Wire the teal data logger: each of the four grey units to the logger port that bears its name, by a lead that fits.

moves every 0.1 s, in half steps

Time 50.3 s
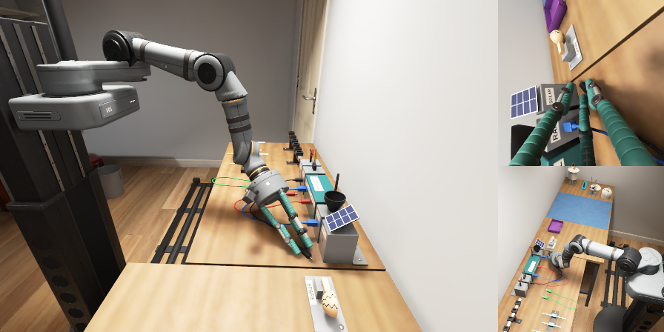C525 R533612360548557434413541472029e478515417

R501502502497500499500
R501504502495500496493
R501506502495500496500
R500506500
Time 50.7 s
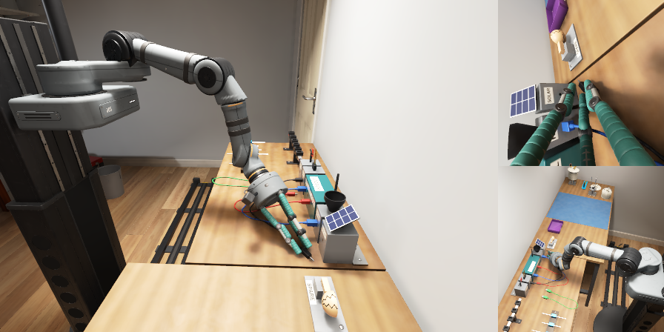C525 R533613360549555432414542471022e477517418

hold
hold
R500500500500500500478
hold
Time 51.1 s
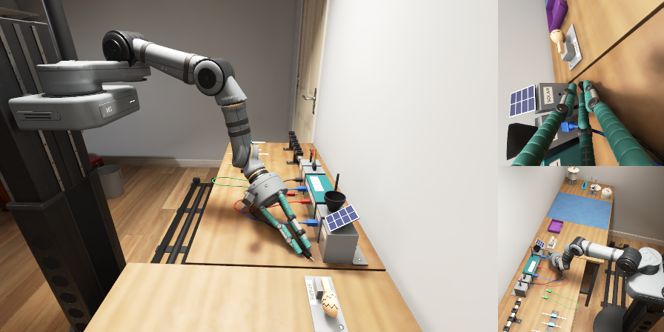C525 R533613360549554432414542471018e477518418

hold
hold
hold
hold
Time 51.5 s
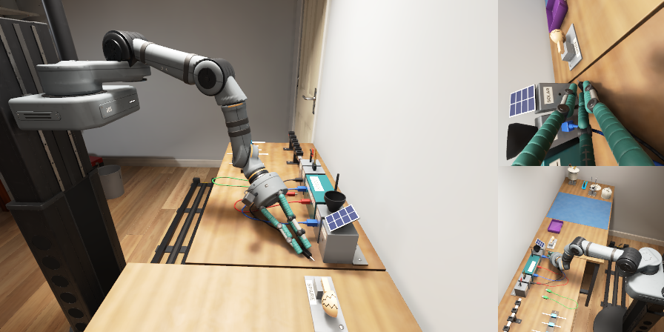C525 R533613360549554432414542471016e477518418

hold
hold
R497484502493496500500
R493468504488492500500
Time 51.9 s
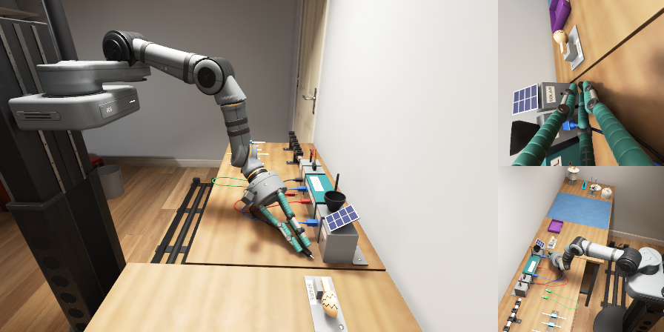C525 R533611360551552432415541468015e477517418

R491454508490482499500
R490450511495474499500
R492456521497468499500
R494466534500464500500
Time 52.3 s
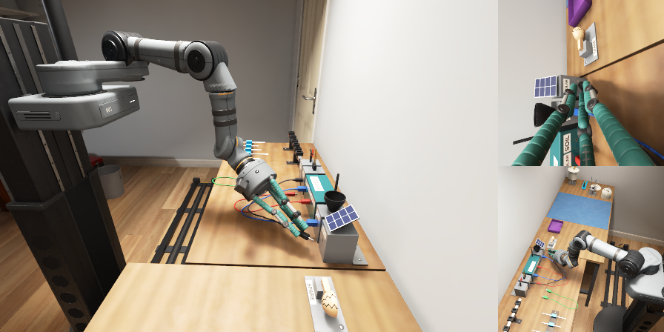C525 R531601364564550441423540450015e473508414

R497480546500462500500
R500490556500460500500
R501496557500462500500
R500496556502462499500
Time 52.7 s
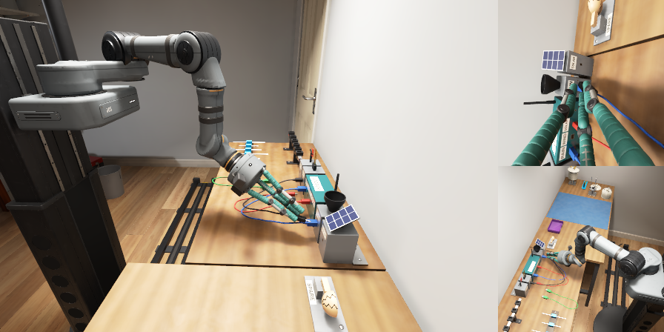C525 R530599376578550462440539430015e469503408

R499494557502460499500
R500494556500460500500
R501498548500464500500
R500504539500470500500
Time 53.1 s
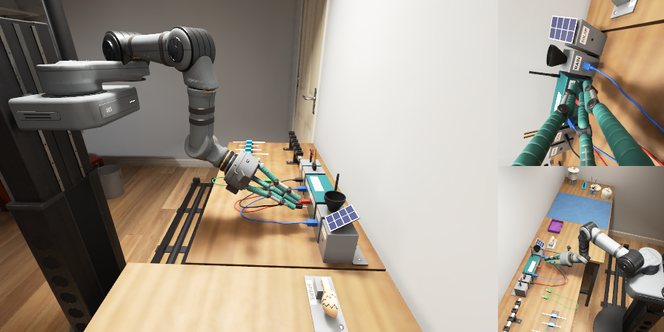C525 R530598387585550484461539417015e467502401

R504514526500474500500
R508524514500478500500
R509526507500484500500
R505520501500490500500
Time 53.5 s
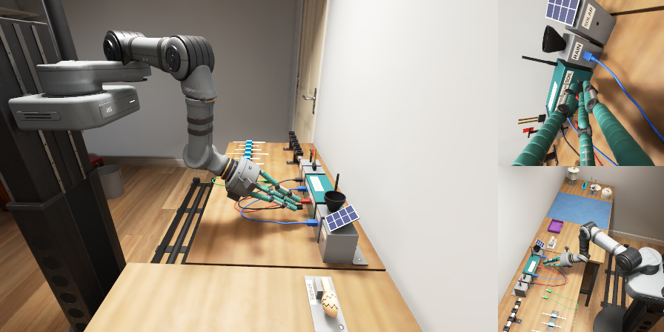C525 R532602390587550496473539412015e467506395

R503510501
hold
hold
hold
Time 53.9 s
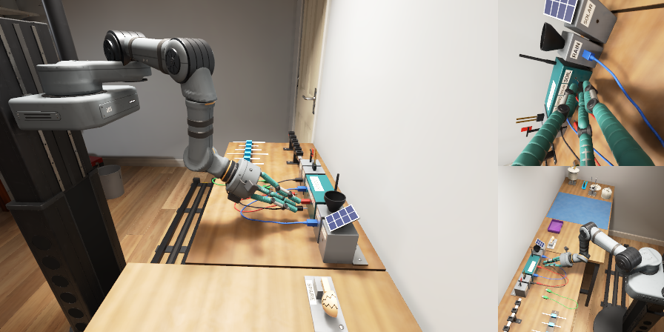C525 R532603390587550497475539412015e467508394

hold
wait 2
R504500500
R509500499501498502500
R509500499
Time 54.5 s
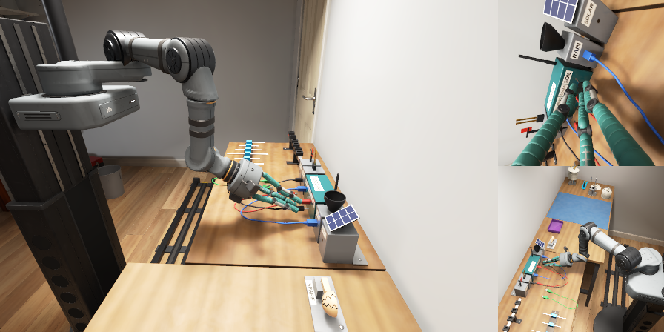C525 R533603390587550498475539412015e467507394

R509500499
R509500499
R509500499
R509500499
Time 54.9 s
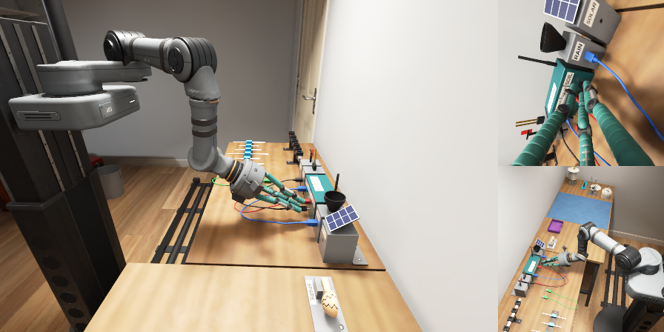C525 R535603390586550498475540412015e468507394

R509500499
R509500499
R511500498
R509500499
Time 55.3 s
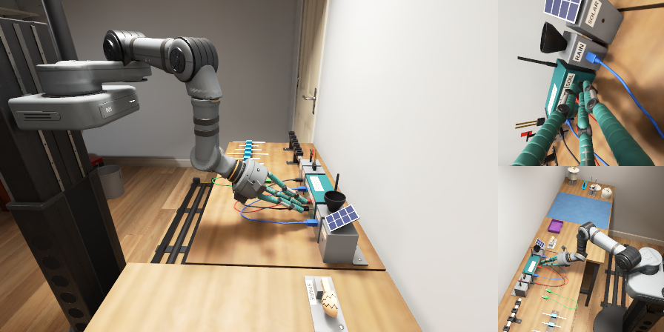C525 R536603390586551498475540412015e469507395

hold
hold
R513500499
R520498498
R522498498
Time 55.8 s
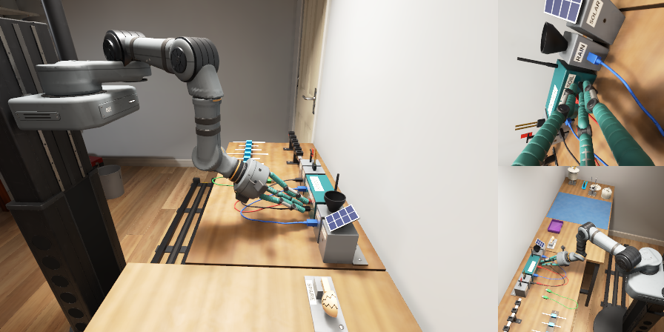C525 R537603390586551498475540412016e469507395

R523498500
R530498499
R532496500
R528496500
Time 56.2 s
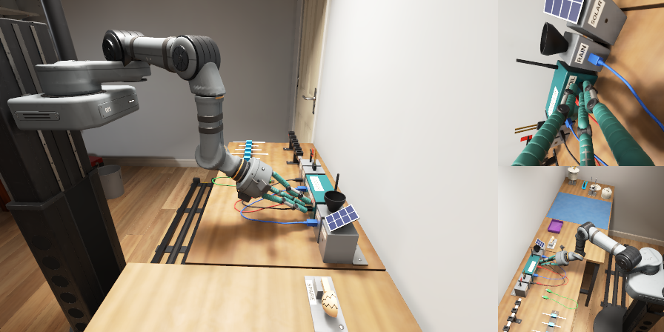C525 R539603390585552498474539412016e470506396

hold
R519498500
R514498501
R510500501499498494500
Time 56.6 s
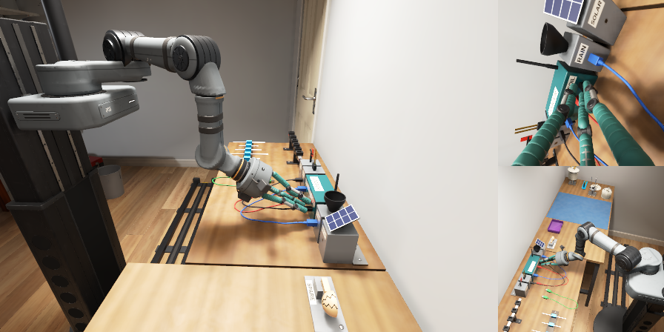C525 R539603390585552498474540412016e470506396

R504500500
R498502501
R494502501
R494502501
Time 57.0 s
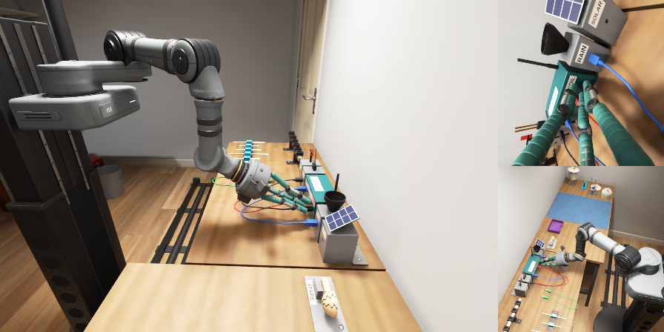C525 R539603390587550498475540412015e469508396

hold
R494502501
hold
R500500500500500500500
hold
